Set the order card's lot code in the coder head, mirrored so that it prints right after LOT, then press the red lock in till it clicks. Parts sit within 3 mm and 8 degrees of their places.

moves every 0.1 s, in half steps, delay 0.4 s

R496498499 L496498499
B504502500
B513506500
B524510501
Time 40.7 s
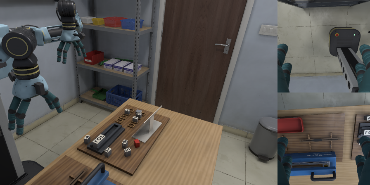C528 R429588368500600500550500587112t519434631i519566631m481566631r481434631e356552353 L422575479500600500450500413112t519566631i519434631m481434631r481566631e405554545

L508504498 B535515501
R508504498 B543519501
B546520501
B545519501
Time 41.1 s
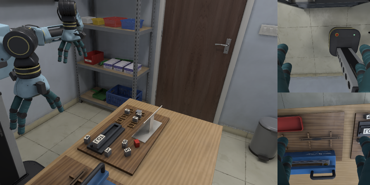C528 R431587368500600500550500587112t519434631i519566631m481566631r481434631e358552353 L424574479500600500450500413112t519566631i519434631m481434631r481566631e408554545

B540518501
B532514501
B522509500
B510504500
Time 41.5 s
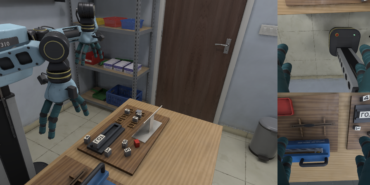C528 R454588366499600500550500587112t519434631i519566631m481566631r481434631e378552352 L447575477499600500451500413112t519566631i519434631m481434631r481566631e426554543

hold
hold
hold
hold
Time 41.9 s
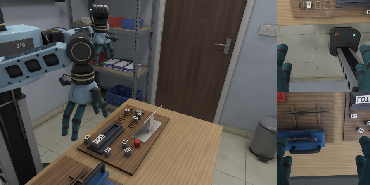C528 R467588365499600500550500587112t519434631i519566631m481566631r481434631e393552349 L460575476499600500451500413112t519566631i519434631m481434631r481566631e441554542

hold
hold
hold
R493498500
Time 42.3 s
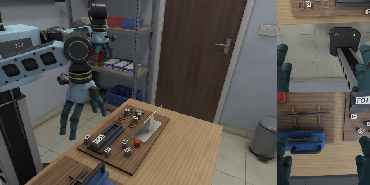C528 R466587365500600500550500587112t519434631i519566631m481566631r481434631e394552349 L458574476500600500451500413112t519566631i519434631m481434631r481566631e442554542

hold
hold
hold
R496498495 L506508499498500496500t500489500i500511500m500511500r500489500
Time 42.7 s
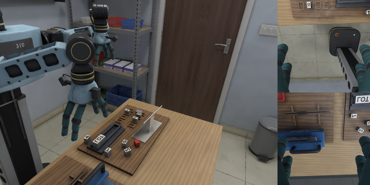C528 R466588365500600500550500587112t519434631i519566631m481566631r481434631e394552350 L459575476500600500451500413112t519566631i519434631m481434631r481566631e442554542

R494498491500502500500 L513518502497498493500t500488500i500512500m500512500r500488500
R492498480500504500500 L522530503495498489500t500489500i500511500m500511500r500489500
R490498472500506500500 L531538504493498486500t500489499i500511499m500511499r500489499
R488500461500508500500 L538548504491496482500t500489500i500511500m500511500r500489500
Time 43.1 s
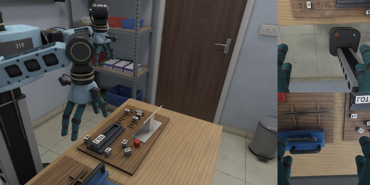C528 R467588365500600500550500587112t519434631i519566631m481566631r481434631e394552350 L459575476500600500451500413112t519566631i519434631m481434631r481566631e442554542

R486500452500510500500 L545556504490496479500t500489500i500511500m500511500r500489500
R483500446500512500500 L550562504488496478500t500488500i500512500m500512500r500488500
R481498442500514500500 L552564506488496478500t500488500i500511500m500511500r500488500
R479498441500514500500 L554564505488494475500t500488500i500511500m500511500r500488500
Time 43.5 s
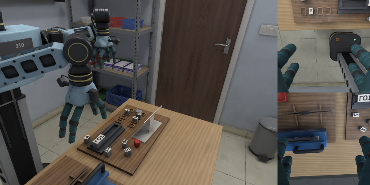C528 R466588362499600500551500586112t519434631i519566631m481566631r481434631e393552349 L464580476506600497452500412084t519550631i519449631m481449631r481551631e439555544

R478498440500514500500 L553566507488494475500t500495500i500512500m500512500r500488500
R478500442498514499500 L553566507488494475500t500495500i500505500m500505500r500495500
R479500445498512499500 L553566507488496475500t500496500i500505500m500505500r500495500
R479500452500510500500 L554566505488496475500t500496499i500505499m500505499r500495499
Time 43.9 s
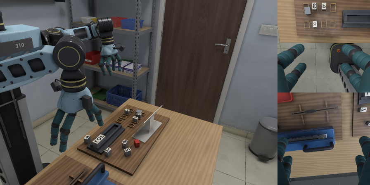C528 R464588353499600500557500582112t519434631i519566631m481566631r481434631e390552345 L473590477517598491454500411057t519535631i519462631m481462631r481537631e433555549

R481500461500510500500 L554566505488496475500t500489498i500517496m500517496r500483496
R486500471 L553566507488494475500t500496499i500507499m500507499r500493499
R489498481 L552568506491494474500t500502501i500498501m500498501r500503501
R493498488500502500500 L550570504489496476500
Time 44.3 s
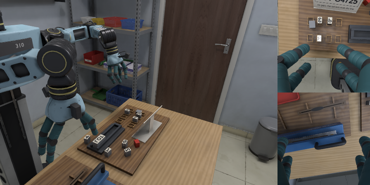C528 R461588343500600500563500577112t519434631i519566631m481566631r481434631e387553341 L483601478530594486457500410042t519528631i519470631m481470631r481529631e428554551

L548572503491496477500r500506501
L547572502492496480500
L542572502492496480500
L537570498494498484500
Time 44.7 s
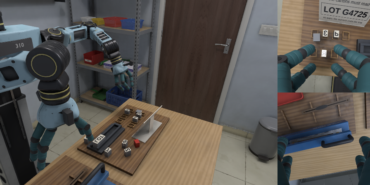C528 R459588339500600500566500575112t519434631i519566631m481566631r481434631e385553339 L492613479543589481460500408032t519525631i519477631m481477631r481523631e427554552

L533568498494498487500
L526560498
L518554498497498493500
L513544494
